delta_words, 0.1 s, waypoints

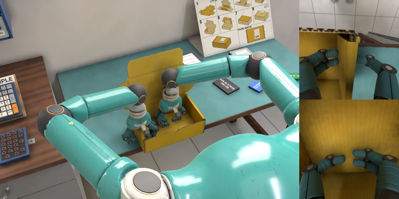R 46 953 867, -1 100 0, -93 -1 -38, 14, tips 0 -16 126, 12 15 127, -12 15 127. L -71 936 767, 0 100 -1, -93 0 -36, 32, tips 0 21 127, 12 -29 130, -12 -29 130. Base. Camera 952, -3 69 73, 100 4 0

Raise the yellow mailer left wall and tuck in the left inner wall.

R right 2 down 12 away 1 tipaway 0 open 5t500497503i500502503m500503503 L left 2 tipright 1 close 17t500499499i500506498m500505498 B501500500
